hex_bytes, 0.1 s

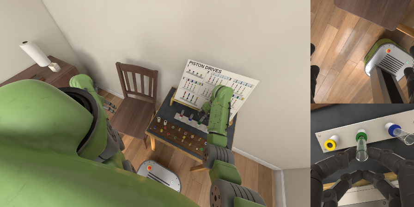R 339 702 357, 0 100 0, -78 0 63, 10, tips 19 -13 146, 18 13 146, -18 6 146, -18 -5 146. L -338 638 365, 0 100 0, 100 0 4, 126, tips 18 74 147, 18 -74 147, -18 -74 147, -18 74 147. Base. Camera 823, 0 84 55, 100 0 0

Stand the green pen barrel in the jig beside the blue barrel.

8057FE813800800800FFF800800800800800800800800800800800800800800800800800800000800800800800800800800800800800800800800800800
